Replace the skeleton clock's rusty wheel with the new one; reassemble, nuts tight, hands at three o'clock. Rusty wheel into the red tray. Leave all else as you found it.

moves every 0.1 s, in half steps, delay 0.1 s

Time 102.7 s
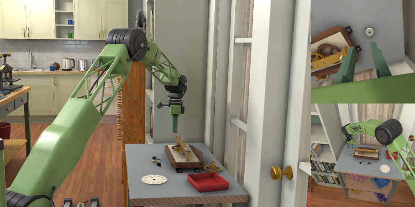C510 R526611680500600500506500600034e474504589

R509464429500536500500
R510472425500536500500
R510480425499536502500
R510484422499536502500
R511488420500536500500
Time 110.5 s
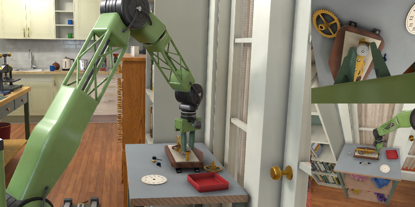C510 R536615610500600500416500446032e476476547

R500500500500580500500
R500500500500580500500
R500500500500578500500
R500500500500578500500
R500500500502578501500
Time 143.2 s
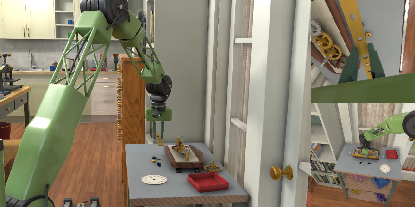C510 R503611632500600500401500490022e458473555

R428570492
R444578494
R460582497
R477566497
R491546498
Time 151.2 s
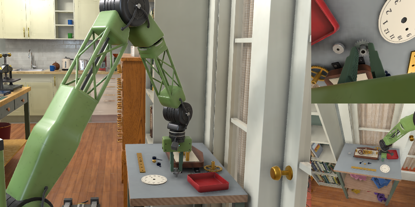C510 R523631591500600500401500490023e476474543

R501444508
R506428522
R511424544
R520434569
R524450587
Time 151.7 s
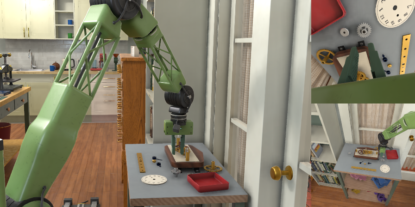C510 R525614598500600500401500490023e469469538

R527470596
R529494600
R528512598
R523530575501500498500
R514544551
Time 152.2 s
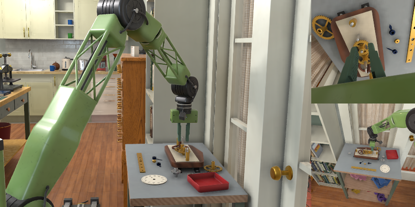C510 R533610624500600500401500490023e473476551

R506546525
R502542507
R501530498
R500522500
R500512500
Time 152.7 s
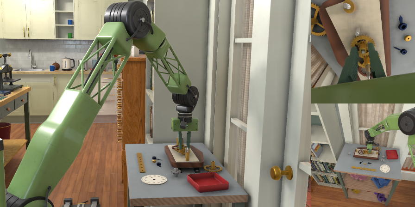C510 R534620629500600500401500490023e477483559

hold
hold
hold
R500500500500500500484
hold
hold
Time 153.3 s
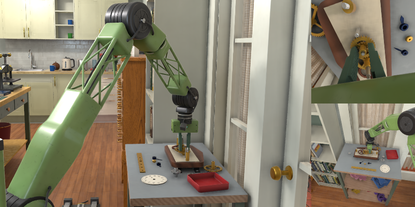C510 R534621629500600500401500490020e478484560

hold
hold
hold
R500496500
R500484500
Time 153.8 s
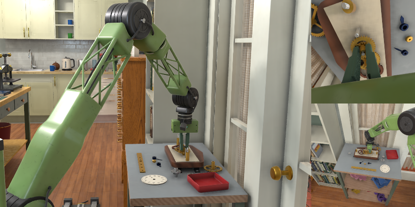C510 R534621629500600500401500490013e478484560

R500468500
R500458500
R500454500
R500464500
R500478500
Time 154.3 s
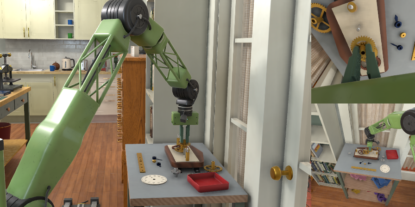C510 R534612629500600500401500490013e475480557

R500492500
hold
hold
hold
R495484494
R485470486
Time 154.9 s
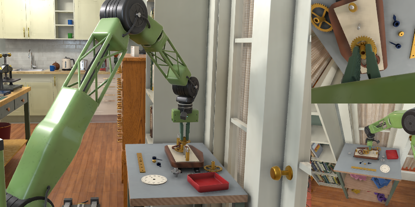C510 R534610629500600500401500490013e474479556

R461472465
R442486448
R430506436
R430528436
R438552442
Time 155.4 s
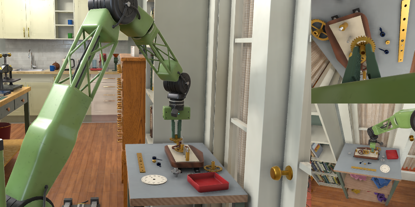C510 R522606618501600501401501490013e465471546

R445566450
R458578463
R472580474
R485568486
R494546495
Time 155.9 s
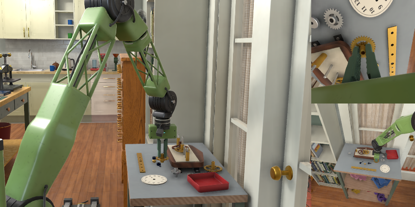C510 R509624606500600500401500490013e464471548

R498526499
R501518498
hold
hold
hold
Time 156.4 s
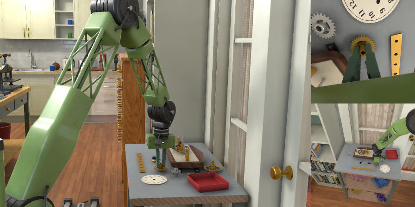C510 R508632605500600500401500490013e467474552

R502500501500498500510
hold
hold
hold
R500492500
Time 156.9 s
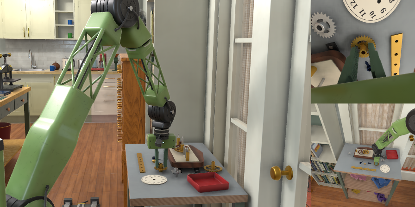C510 R508632605500600500401500489023e467475552

R500478500
R500458503
R504444508
R514432521
R528422539
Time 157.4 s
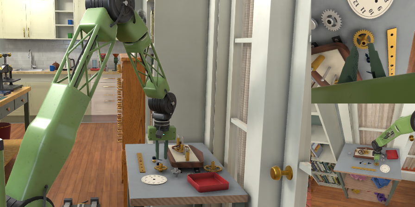C510 R509622606500600500401500489023e464471547

R537426554
R546434565
R552446573
R556460578
R557476580
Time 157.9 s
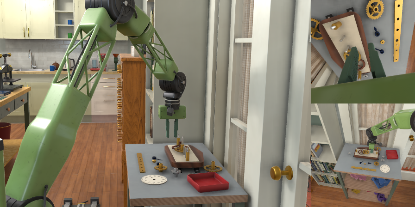C510 R521603623500600500401500489023e464471548

R557494580
R547514567
R527534541
R512542517
R504542505
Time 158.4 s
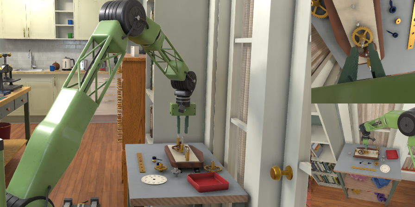C510 R532606639500600500401500489023e473481560

R502540501
R500538500
R500540500
R498540499
R500534500
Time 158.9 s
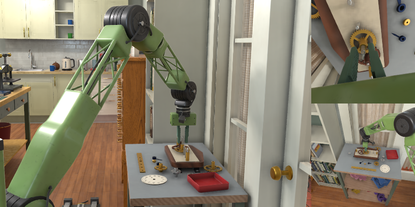C510 R533617640500600500401500489023e476485564

R500524500
R500514500
R500506500
hold
hold
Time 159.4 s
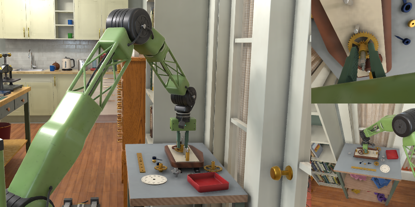C510 R533622640500600500401500489023e478488567

R500500500500500500485
hold
hold
hold
hold
hold
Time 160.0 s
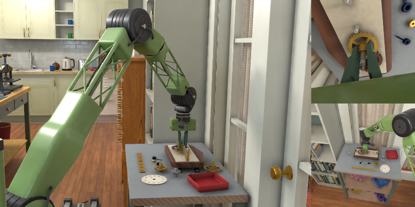C510 R533622640500600500401500489016e478488567

R498498499
R498486499
R500472500
R500460500
R500454500
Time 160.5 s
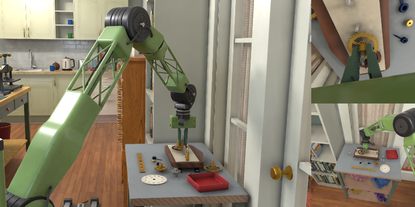C510 R533618640500600500401500489016e477486565

R500452500
R500452500
R500454500
R500458500
R500470500
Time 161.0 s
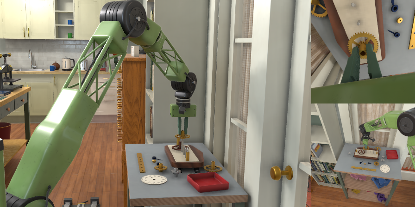C510 R533605640500600500401500489016e473482561

R500482500
hold
hold
hold
R494486505
R482476514
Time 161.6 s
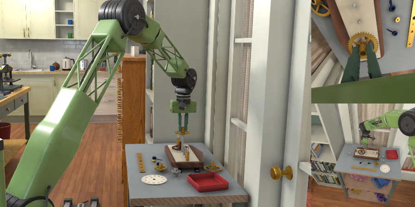C510 R533602640500600500401500489016e472481559

R458482531
R440500545
R430520552
R428534551
R432548549
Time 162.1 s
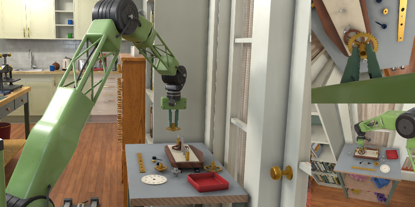C510 R520600649500600500401500489016e466481564

R437556545
R445568541
R453576535
R466578524
R477576517
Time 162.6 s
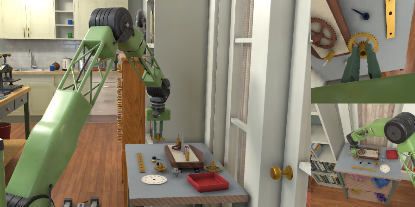C510 R504617661500600500401500489016e461487576

R488560509
R496542502
R498522499
R500514500
R500506500
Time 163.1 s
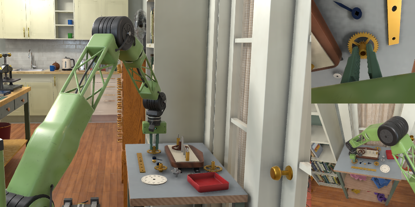C510 R501632663500600500401500489016e462493584

R500502500
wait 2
R500502500500500500510
R500502500500502500509
hold
R500498500500500500500
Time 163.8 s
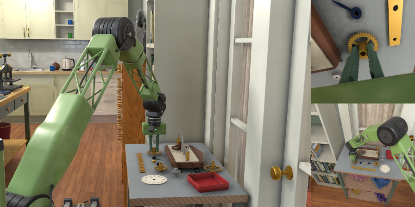C510 R501633663500600500401500489025e462494584

R500490500
R500478500
R503462500
R507450498
R525440491500500500497
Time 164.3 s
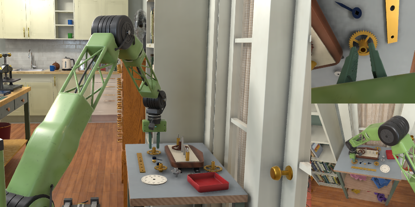C510 R501628663500600500401500489025e462492582

R548432484
R570438475
R583450471
R588470467
R588490467
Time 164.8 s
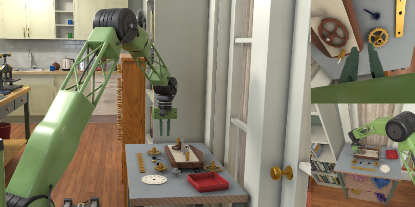C510 R515612658500600500401500489022e466487573

R572512475
R544532486
R518542493
R507542498
R501532498
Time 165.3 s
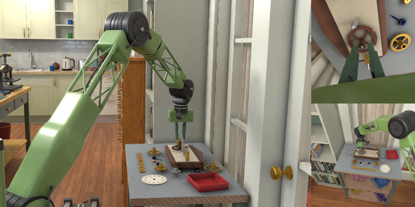C510 R531616652500600500401500489022e476491572

R499524502
R499514502
R500506500
hold
hold
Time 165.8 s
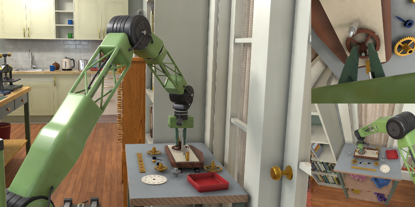C510 R531622652500600500401500489022e477493574

hold
R500502500500500500485
hold
R500500500
hold
hold
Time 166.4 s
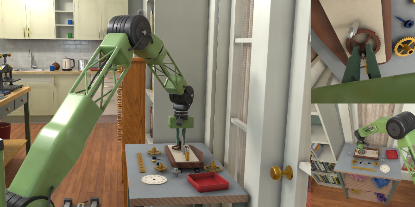C510 R531622652500600500401500489014e477493574

hold
R500490500
R500476500
R500462500
R500452500
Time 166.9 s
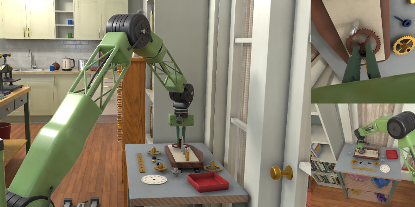C510 R531619652500600500401500489013e477492573

R500456500
R498470499
R500486500
hold
hold
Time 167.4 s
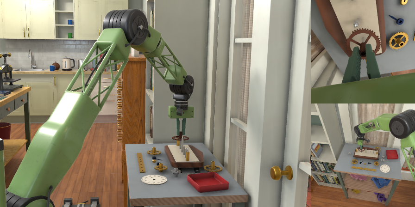C510 R531610652500600500401500489013e475488570

hold
R500482500
R500462500
R500442497500506500500
R502432491500514500500
R507430468500522500500
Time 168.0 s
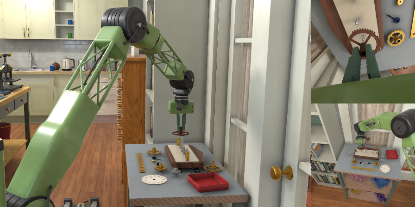C510 R531603652500600500400500491013e473486567

R515436441500528500500
R521454417500530500500
R525478406500532500500
R524496403499532502500
R524506400499530502500
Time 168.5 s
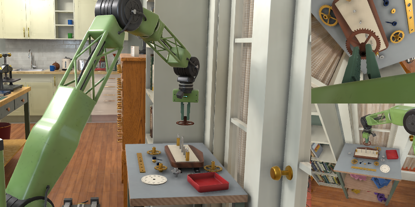C510 R536589634500600501402500517013e470476552

R524516403498530499500
R524522403498532499500
R523528404500532500500
R523532404500532500500
R522536409500530500500
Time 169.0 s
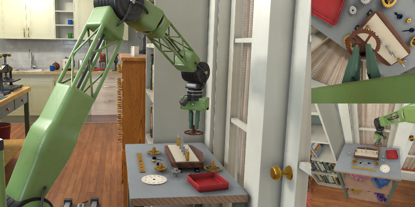C510 R542594607500600500411500546013e472470538

R523542411499530502500
R521546413497532500500
R520554415498532499500
R518560421500530500500
R516566429500530500500
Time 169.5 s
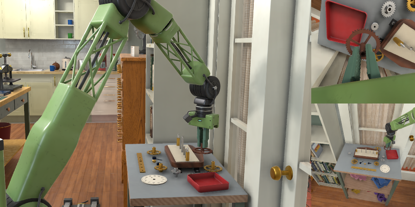C510 R548607583500600500429500571013e478469529

R513566447498532499500
R508558466498532499500
R504540485500530500500
R501522496500528500500
R500508500500518500500
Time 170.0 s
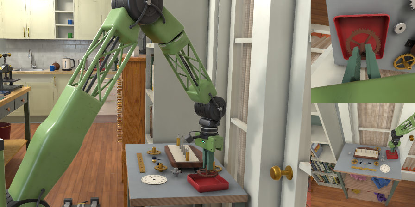C510 R551623570500600500453500588013e487473528

hold
hold
hold
R500514500
R500528500
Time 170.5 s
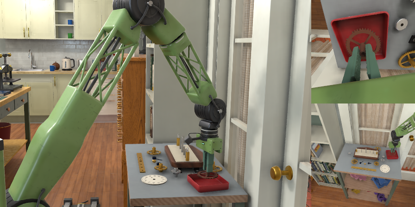C510 R552624570500600500460500592013e487474528

R500532500
R500526500
R500520500
R500514500
hold
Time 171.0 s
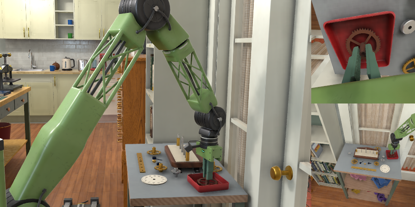C510 R552631570500600500460500592013e492477531

hold
hold
R500500500500500500510
hold
hold
hold
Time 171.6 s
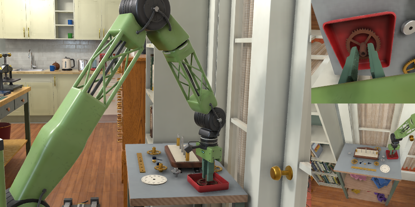C510 R552632570500600500460500592023e492477531

R500492500
R500478500
R501462506500496500500
R505452516500486500500
R512450540500478500500
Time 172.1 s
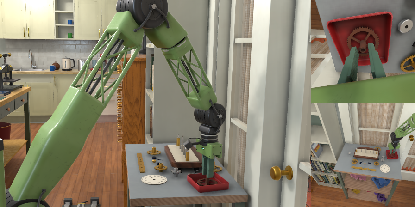C510 R552627570500600500459500591023e489475530

R519456570500474500500
R525472592500474500500
R527486599500474500500
R529500600500474500500
R529512600500474500500
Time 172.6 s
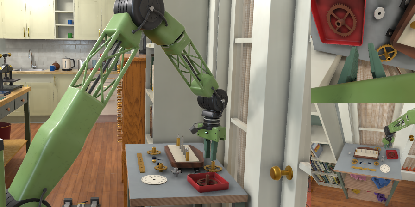C510 R557617590500600500439500579023e488477537

R526522591500474500500
R520532576501472498500
R513534548503472500500
R507526523502474501500
R502514507500480500500
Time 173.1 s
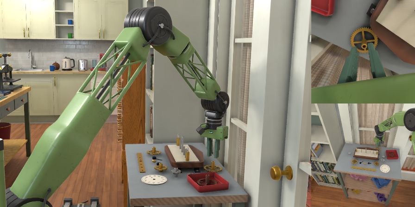C510 R563624612500600500420500561023e495489552

hold
hold
hold
hold
R501512498
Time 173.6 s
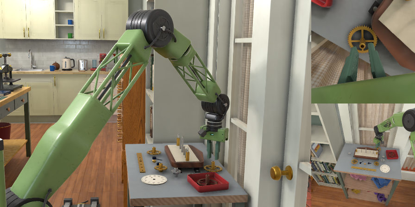C510 R563625613500600500415500553023e496490553

R502522497
R503528500
R500524500
R500520500
R500514500
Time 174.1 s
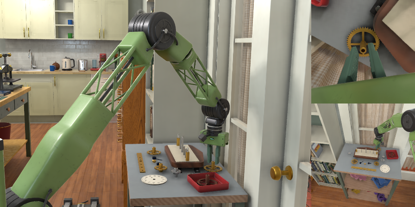C510 R564631613500600500415500553023e498492555

hold
R500502500
R500500500501500498484
hold
hold
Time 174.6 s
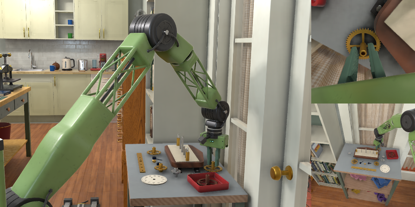C510 R564633613500600500415500553019e498493555

hold
hold
hold
R500498500
R500482500
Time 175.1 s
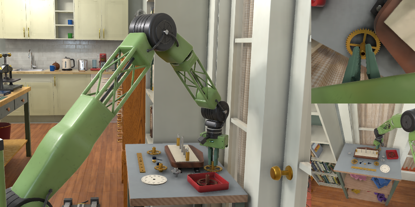C510 R564633613500600500415500553012e498493555

R500464500
R500448500
R500436500500498500500
R495422504499488502500
R491414511499480502500
